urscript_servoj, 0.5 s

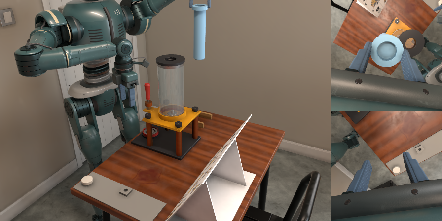R joints 88 38 -90 116 -92 89 -5, 390 -118 300, 0 0 -100, 99 -13 0, 59. L joints 124 32 -87 71 -65 104 -8, 504 166 621, 15 -20 -97, -81 -59 0, 53. Torso joints 494. Base. Camera 1274 -725 818, -65 59 -47, 69 73 -4
servoj([1.5418, 0.6712, -1.5748, 2.0201, -1.5986, 1.5608, -0.0911]) # right
rq_move(118) # right
servoj([2.1680, 0.5671, -1.5253, 1.2377, -1.1387, 1.8146, -0.1443]) # left
rq_move(132) # left
set_torso([0.494])
set_base([0.000, 0.000, 0.0000])

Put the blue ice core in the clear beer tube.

servoj([1.5428, 0.6683, -1.5742, 2.0164, -1.5969, 1.5621, -0.0921]) # right
servoj([2.2925, 0.5285, -1.4943, 1.3984, -0.9379, 1.8158, -0.1066]) # left
rq_move(155) # left
set_base([0.000, 0.000, 0.0001])
